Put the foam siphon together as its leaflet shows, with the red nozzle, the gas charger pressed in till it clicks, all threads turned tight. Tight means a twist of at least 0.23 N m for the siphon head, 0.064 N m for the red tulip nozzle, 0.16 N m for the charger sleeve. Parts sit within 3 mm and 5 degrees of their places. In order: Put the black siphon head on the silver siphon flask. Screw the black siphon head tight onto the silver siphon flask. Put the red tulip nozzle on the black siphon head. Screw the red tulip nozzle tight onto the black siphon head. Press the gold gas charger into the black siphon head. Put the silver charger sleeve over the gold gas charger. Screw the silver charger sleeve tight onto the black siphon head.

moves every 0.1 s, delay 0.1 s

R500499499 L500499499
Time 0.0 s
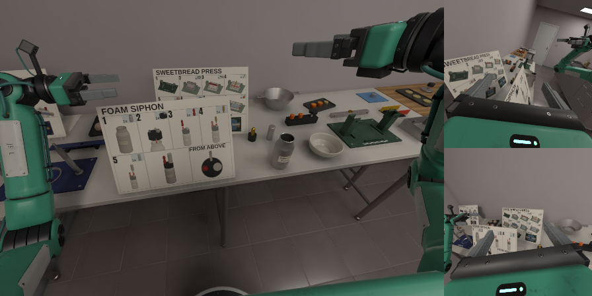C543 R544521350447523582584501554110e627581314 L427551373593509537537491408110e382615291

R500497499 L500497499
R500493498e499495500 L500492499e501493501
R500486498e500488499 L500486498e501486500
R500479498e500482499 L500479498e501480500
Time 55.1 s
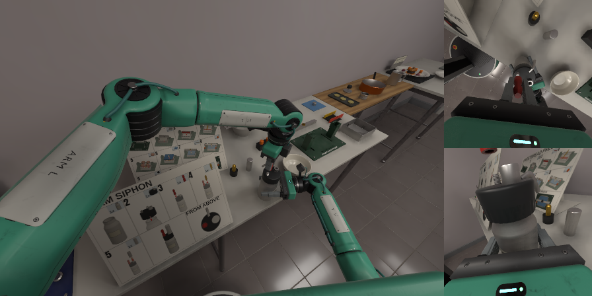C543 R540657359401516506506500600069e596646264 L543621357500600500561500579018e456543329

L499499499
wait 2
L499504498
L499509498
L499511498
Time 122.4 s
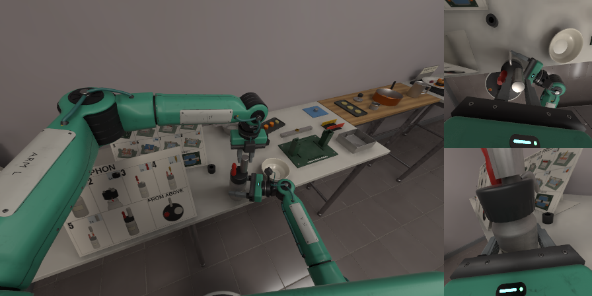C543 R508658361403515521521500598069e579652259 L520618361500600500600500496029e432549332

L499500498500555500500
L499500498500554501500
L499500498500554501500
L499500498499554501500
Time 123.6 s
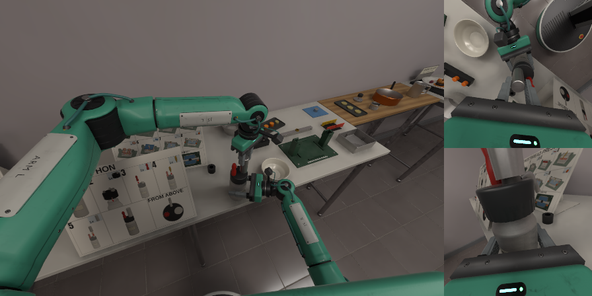C543 R508658361403515521521500598069e579652259 L520618361500600501425501434029e431553332

L499500498500554501500
L499499497500554501500
L498499498500554501500
L498500498499554501500
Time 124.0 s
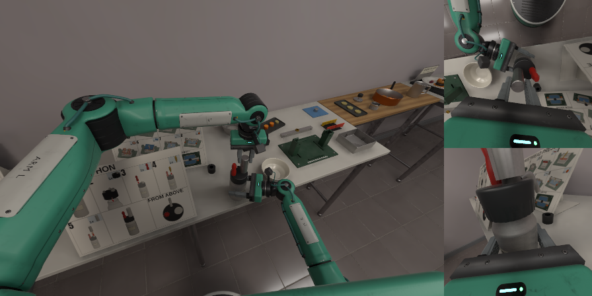C543 R508658361403515521521499598069e579652259 L520618361501600501400501507029e431553332

L499500498499554501500
L499500498500554501500
L499500498500551501500
L498500498500533501500
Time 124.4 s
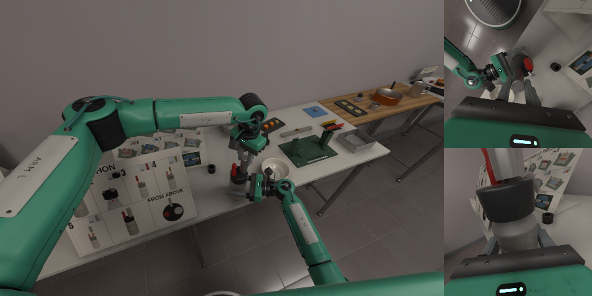C543 R508658361403515521521500598069e579652259 L520618361501600500435500576029e431554332

hold
hold
hold
L499499498500500501511
hold
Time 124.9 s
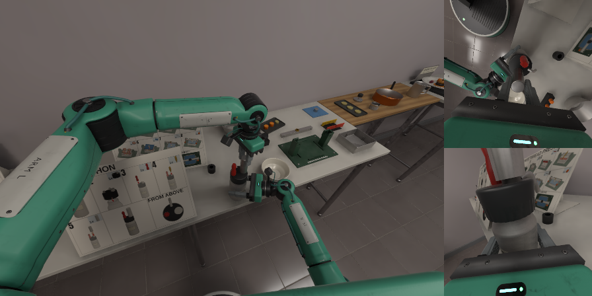C543 R508658361403515521521499598069e579652259 L520618361501600500451500587029e431554332

hold
hold
L499500499500488500500
L499500499500467499500e500498500
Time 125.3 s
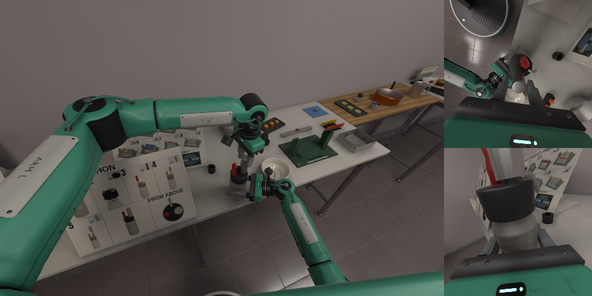C543 R508658361403515521521500598069e579652259 L520618360500600500451500587040e432554332

L499499499500452499500
L499498499500446500500
L499499499500446500500
L499499499500445500500
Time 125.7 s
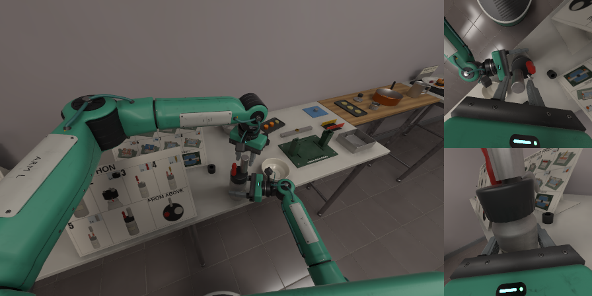C543 R508658361403515521521500598069e579652259 L520618361500600500410500544040e432553332

L499499499500446500500
L499499499501446499500
L499499499501446499500
L499499499500445499500
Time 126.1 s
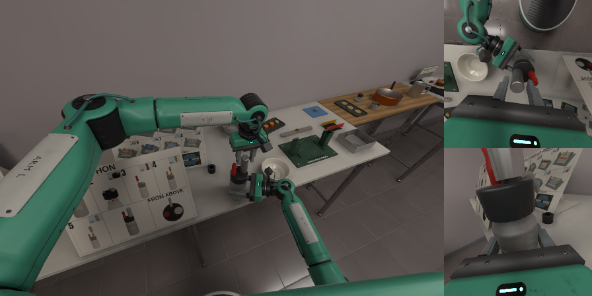C543 R508658361403515521521500598069e579652259 L520618361500600500406500467040e432553332

L500499499500446500500
L500499499500446500500
L499499499500446499500
L498499499500446499500
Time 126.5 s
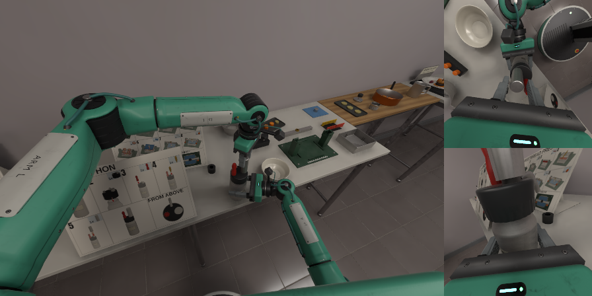C543 R508658361403515521521500598069e579652259 L520618361500600500457500410040e432552332

L499499499500446500500e502497500
L500499499500446500500
L499500499501446500500
L498500499501446500500
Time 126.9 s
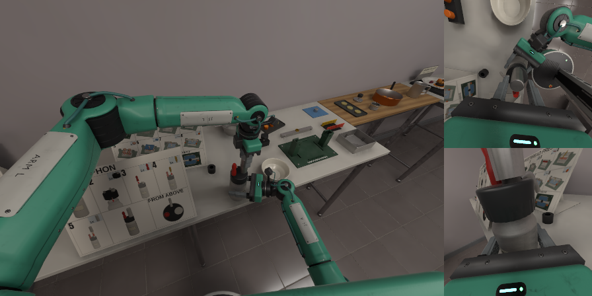C543 R508658361403515521521500598069e579652259 L520618361500600500535500406040e432551332

L499499499500446500500
L499499499500446499500
L499499499500446499500e501496500
L499499499500446500500
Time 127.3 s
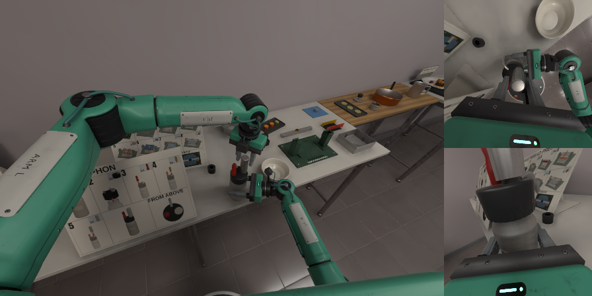C543 R508658361403515521521500598069e579652259 L520618361500600500591500459040e432551332

L500498498500446500500
L499499498500446500500
L499499499500446500500
L499499499500446500500
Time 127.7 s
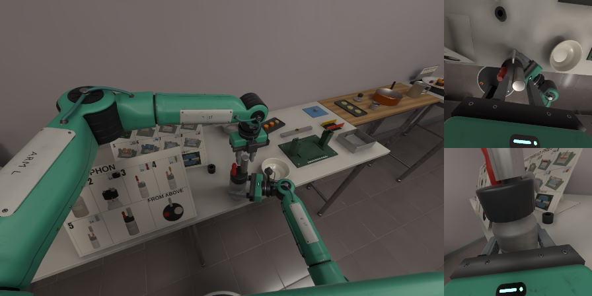C543 R508658361403515521521500598069e579652259 L520618361500600500593500536040e432548332

L499499499500457500500
L499499499501478500500
hold
hold
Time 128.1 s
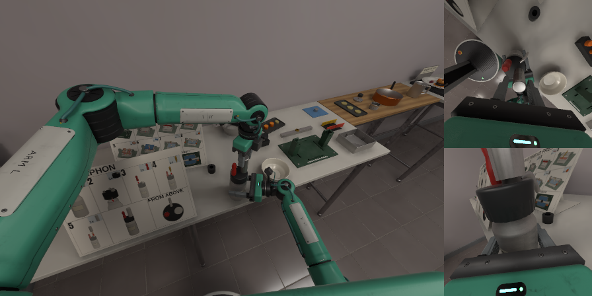C543 R508658361403515521521500598069e579652259 L520618361500600500558500582040e432547332

L499499499500501500477
hold
hold
hold
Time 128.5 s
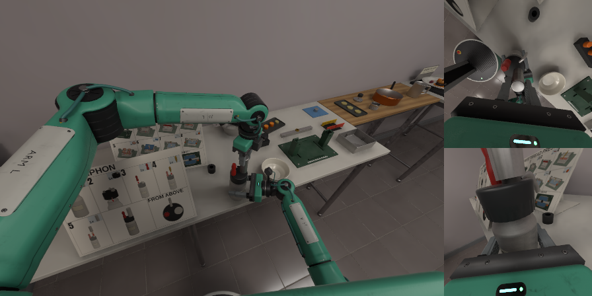C543 R508658361403515521521500598069e579652259 L520618361500600501558500582029e433547332

L499500498499512500500
L499500498499533500500
L499500498500548500500
L498500498500554500500
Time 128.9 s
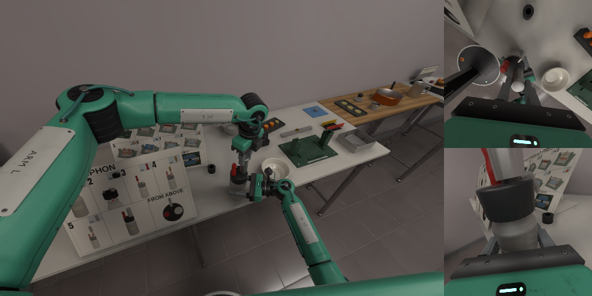C543 R508658361403515521521500598069e579652259 L520618361500600500573500568029e433548332

L498500498499555500500
L499500498499555500500
L499500498500554501500
L499500498500554501500
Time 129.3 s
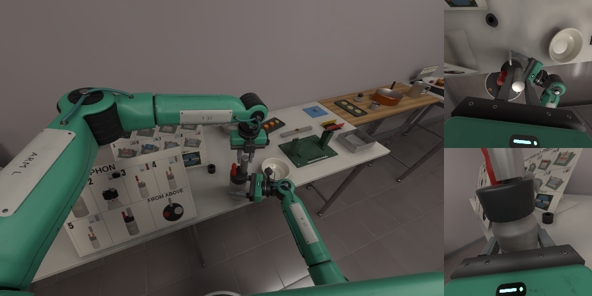C543 R508658361403515521521500598069e579652259 L520618361500600500600500496029e432549332

L499500498500555501500
L499500498500554501500
L499500498500554501500
L498500498499554501500
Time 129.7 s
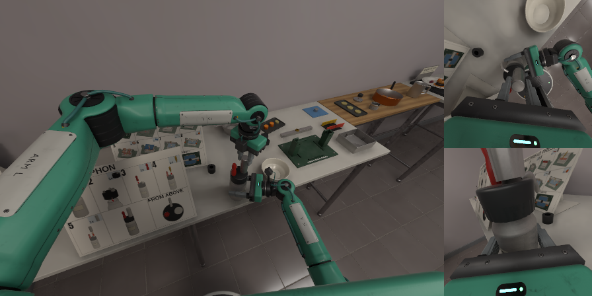C543 R508658361403515521521500598069e579652259 L520618361500600501567500426029e432551332

L498500498500554501500
L499500498500554501500
L499500498500555501500
L499500498500555501500
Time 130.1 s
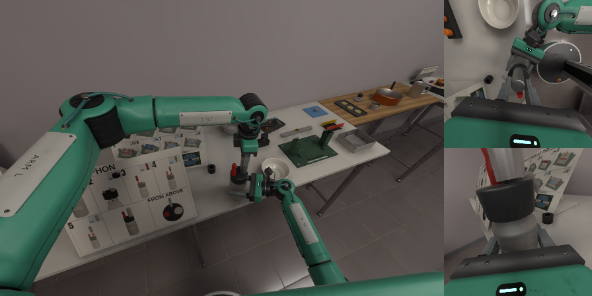C543 R508658361403515521521500598069e579652259 L520618361500600501495501400029e431552332

L499500498500554501500
L499500498500554501500
L499500498500555501500
L499500498500554501500
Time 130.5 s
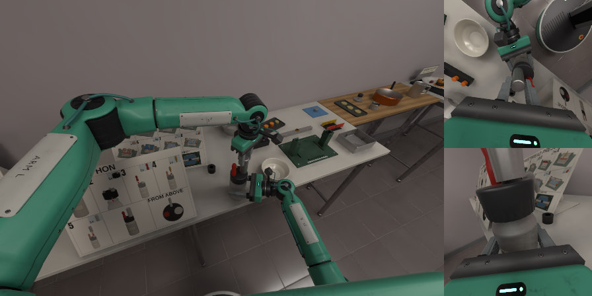C543 R508658361403515521521499598069e579652259 L520618361500600501425501434029e431553332

L499500498500554501500
L499500498500555501500
L499500498500555501500
L499500498500554501500
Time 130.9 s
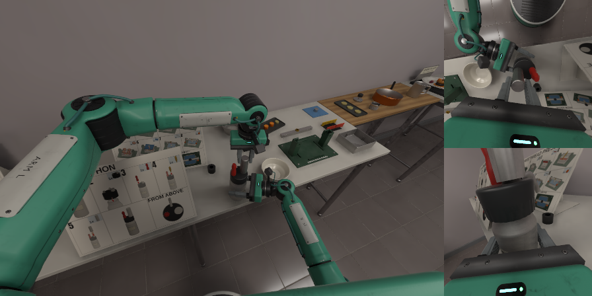C543 R508658361403515521521499598069e579652259 L520618361501600501400501508029e431553332

L499500498500554501500
L499500498500554501500
L499500498500542501500
L499500498500521501500
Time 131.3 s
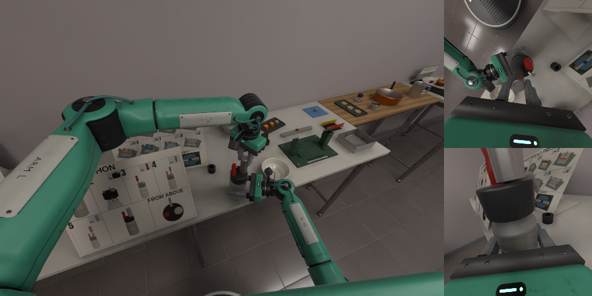C543 R508658361403515521521499598069e579652259 L520618361501600500435500576029e431554332

hold
hold
L498500498500500500511
hold
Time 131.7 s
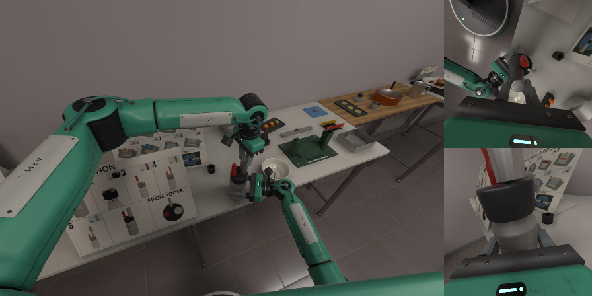C543 R508658361403515521521499598069e579652259 L520618361500600500451500587029e431554332

hold
hold
L499499499500496501500
L499499499500478500500
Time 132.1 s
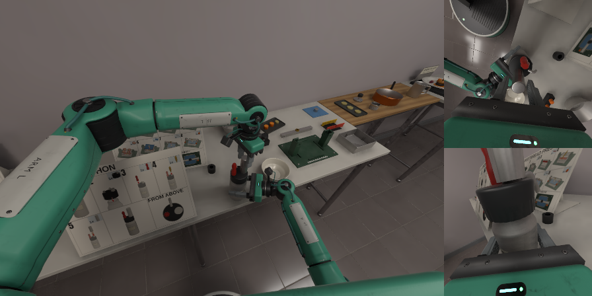C543 R508658361403515521521500598069e579652259 L520618361500600500451500587040e431554332

L500499499500458500500
L499499499500448500500
L499499499500447500500e502496500
L499499499500446499500
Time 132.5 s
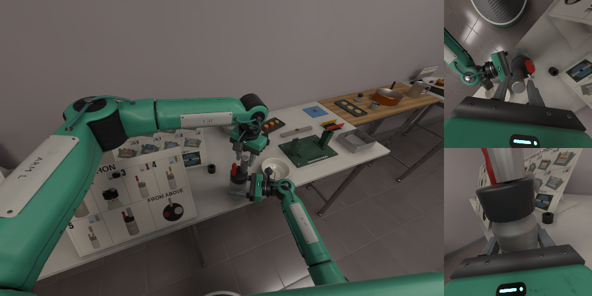C543 R508658361403515521521500598069e579652259 L520618361500600500415500552040e432554332

L499499499501446499500
L499499499501446499500
L499499499500446499500
L499499499500445499500
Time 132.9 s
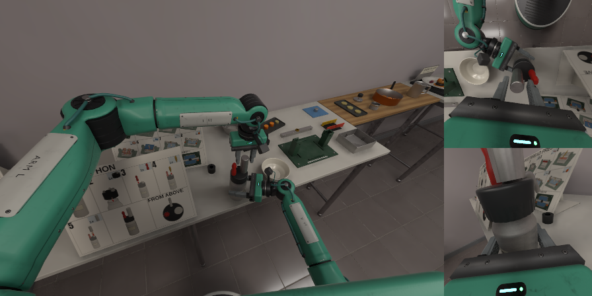C543 R508658361403515521521500598069e579652259 L520618361500600501403500477040e431552332

L500499499500446500500
L500499499500446500500
L499499499500446499500
L498499499500446499500
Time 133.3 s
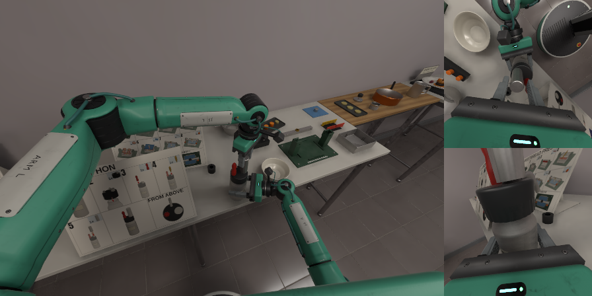C543 R508658361403515521521500598069e579652259 L520618361500600500449500414040e432552332

L499499499500446500500
L500499499500446500500
L500499498500446500500
L498499499500446500500
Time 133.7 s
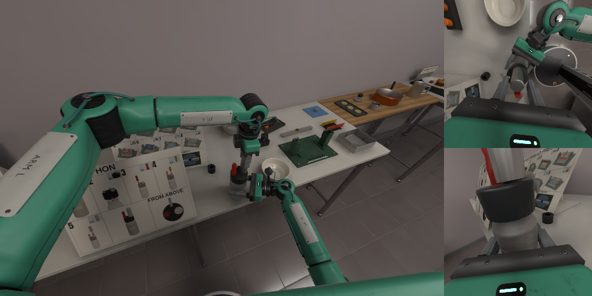C543 R508658361403515521521500598069e579652259 L520618361500600500525500403040e432552332

L498499499501446500500
L499499499501446500500e502496500
L500499499500446499500
L499499499500446499500
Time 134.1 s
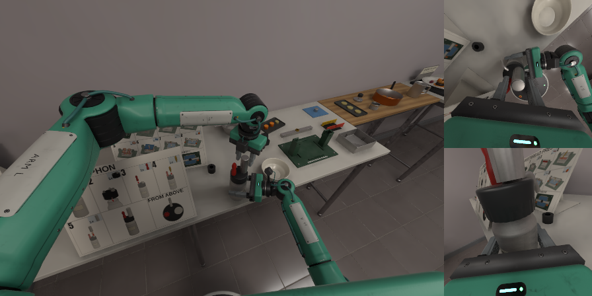C543 R508658361403515521521500598069e579652259 L520618361500600500587500450040e432550332

L499499499500446500500
L499499499500446500500
L499499499500446500500
L499499499500446500500
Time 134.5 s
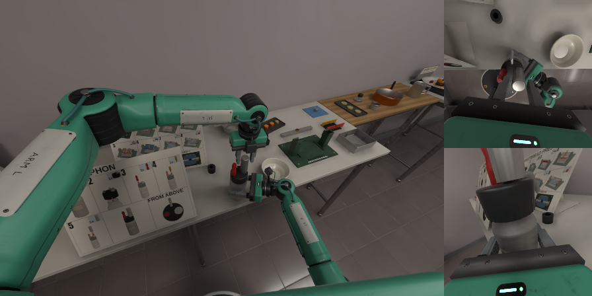C543 R508658361403515521521500598069e579652259 L520618361500600500596500527040e432549332

L499499498500449500500
L499499498501468500500
L499499499500488500500
L499499499500498500500
